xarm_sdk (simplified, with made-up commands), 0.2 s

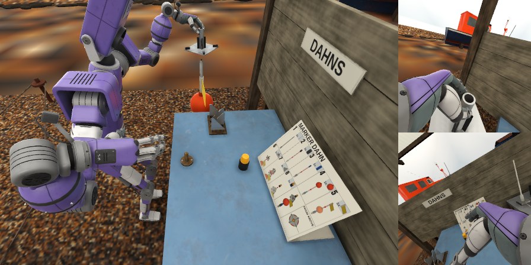R 262 -402 1290, 27 84 -47, 95 -31 0, 96, tips 15 -12 123, 21 106 124, 4 106 125, -13 107 122. L 460 520 1254, 61 -44 -66, -59 -81 0, 24, tips 13 -26 124, 23 -65 125, 4 -63 125, -10 -43 56. Base. Camera 408 -766 1658, 2 71 -71, 100 -4 -2
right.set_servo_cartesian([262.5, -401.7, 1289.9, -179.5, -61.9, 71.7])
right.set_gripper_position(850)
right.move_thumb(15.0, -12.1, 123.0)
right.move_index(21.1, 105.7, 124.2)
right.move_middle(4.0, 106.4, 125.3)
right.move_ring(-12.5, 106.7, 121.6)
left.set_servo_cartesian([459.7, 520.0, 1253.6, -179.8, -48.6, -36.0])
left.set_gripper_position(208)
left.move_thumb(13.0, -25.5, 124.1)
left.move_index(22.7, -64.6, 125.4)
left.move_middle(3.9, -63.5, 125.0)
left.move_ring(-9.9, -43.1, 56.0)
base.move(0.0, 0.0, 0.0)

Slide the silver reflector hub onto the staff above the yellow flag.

right.set_servo_cartesian([262.5, -401.8, 1290.4, -179.6, -61.9, 71.8])
right.move_thumb(14.9, -12.0, 123.1)
right.move_index(21.1, 105.6, 124.3)
right.move_ring(-12.6, 106.7, 121.6)
left.set_servo_cartesian([459.0, 519.5, 1218.3, -179.7, -47.6, -35.6])
left.set_gripper_position(75)
left.move_thumb(18.1, -63.5, 108.2)
left.move_index(20.4, -43.7, 117.4)
left.move_middle(5.5, -46.0, 117.2)
left.move_ring(-9.9, -43.2, 56.0)
base.move(-0.2, 0.1, 0.0)
